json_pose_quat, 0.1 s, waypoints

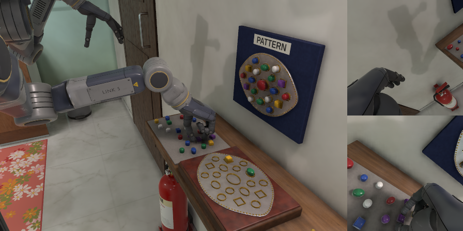R 514 -41 15, 0 0 -100, 100 -9 0, 9, tips 15 30 125, 16 63 126, 6 44 74, -10 40 66, -21 39 60. L 334 341 232, 0 0 -100, -100 0 0, 96, tips 15 12 123, 21 -106 124, 4 -106 125, -13 -107 122, -28 -104 102. Base. Camera 227 -611 424, 31 83 -47, 93 -37 -4
{"right": {"position": [0.514, -0.041, 0.015], "rotation": [0.001, -0.738, -0.675, 0.001], "gripper": 0.009, "thumb": [0.015, 0.030, 0.125], "index": [0.016, 0.063, 0.126], "middle": [0.006, 0.044, 0.074], "ring": [-0.010, 0.040, 0.066], "little": [-0.021, 0.039, 0.060]}, "left": {"position": [0.334, 0.341, 0.232], "rotation": [0.001, -0.707, 0.707, 0.002], "gripper": 0.096, "thumb": [0.015, 0.012, 0.123], "index": [0.021, -0.106, 0.124], "middle": [0.004, -0.106, 0.125], "ring": [-0.013, -0.107, 0.122], "little": [-0.028, -0.104, 0.102]}, "base": [0.000, 0.000, 0.000]}

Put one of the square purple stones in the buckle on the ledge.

{"right": {"rotation": [0.000, -0.735, -0.678, 0.001], "gripper": 0.007, "thumb": [0.015, 0.033, 0.125], "index": [0.016, 0.061, 0.125], "middle": [0.006, 0.044, 0.073], "ring": [-0.010, 0.040, 0.065]}, "left": {"rotation": [0.000, -0.707, 0.707, 0.001]}}
